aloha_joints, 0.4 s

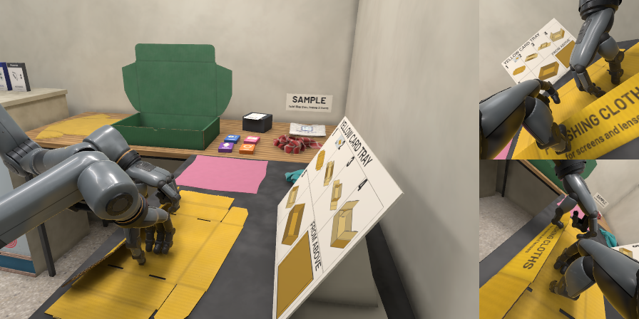R joints 26 16 -23 95 47 -81 -34, 568 -51 19, 0 -1 -100, 36 93 -1, 23, tips 17 27 124, 25 67 125, 6 66 125, -14 67 121. L joints 12 19 -32 109 4 -57 25, 588 68 44, 26 -10 -96, -90 32 -28, 27, tips 17 -16 107, 27 -76 109, 6 -44 75, -13 -40 67. Torso joints 633. Base. Camera 721 -630 444, 7 93 -35, 100 -7 1
[0.207, 0.333, -0.562, 1.895, 0.062, -0.999, 0.428, 0.28, 0.017, -0.016, 0.107, 0.027, -0.076, 0.109, 0.006, -0.044, 0.075, -0.013, -0.040, 0.067, 0.453, 0.271, -0.393, 1.660, 0.823, -1.410, -0.592, 0.24, 0.017, 0.027, 0.124, 0.025, 0.067, 0.125, 0.006, 0.066, 0.125, -0.014, 0.067, 0.121, 0.633, 0.000, 0.000, 0.000]

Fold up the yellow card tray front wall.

[0.243, 0.318, -0.569, 1.812, 0.079, -0.964, 0.420, 0.27, 0.018, -0.018, 0.107, 0.027, -0.076, 0.109, 0.006, -0.043, 0.075, -0.013, -0.040, 0.067, 0.449, 0.267, -0.397, 1.628, 0.829, -1.392, -0.609, 0.22, 0.019, 0.030, 0.123, 0.025, 0.068, 0.125, 0.006, 0.067, 0.124, -0.015, 0.066, 0.121, 0.632, 0.000, 0.000, 0.000]
